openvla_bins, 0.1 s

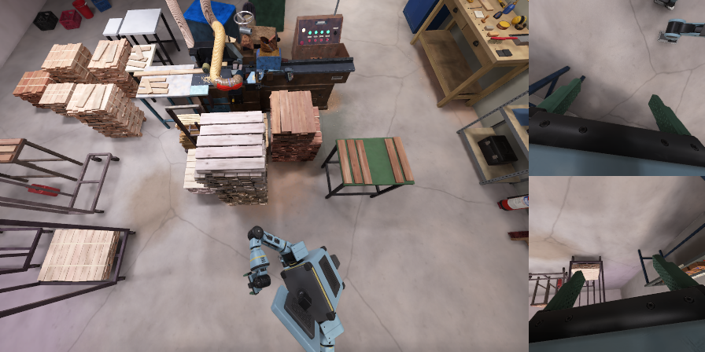R -116 777 1268, -54 50 68, 40 86 -31, 110. L 126 1251 1192, 4 34 94, 92 -38 10, 110. Base. Camera 1797, -4 -34 -94

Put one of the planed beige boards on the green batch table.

128 128 128 128 128 128 254 128 128 128 128 128 128 254 153 121 128
